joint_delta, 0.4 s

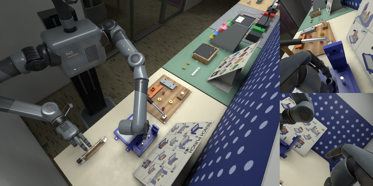R joints -18 89 -23 136 -28 -36 103, 479 -244 140, 49 8 -87, 86 13 50, 96, tips 17 -13 122, 29 106 123, 6 107 125, -13 40 67. L joints 84 16 -94 43 -104 98 -17, 616 69 42, 26 4 -97, 39 -92 6, 4, tips 16 -31 123, 25 -59 125, 6 -45 63, -14 -43 57. Torso joints 672. Base. Camera 821 -183 874, -44 40 -80, 64 77 4

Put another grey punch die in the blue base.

Rt500500500i500500500m500500500r500500500 L498498499496499497499496t503488497i499511496m500500500r500500500 B500500500
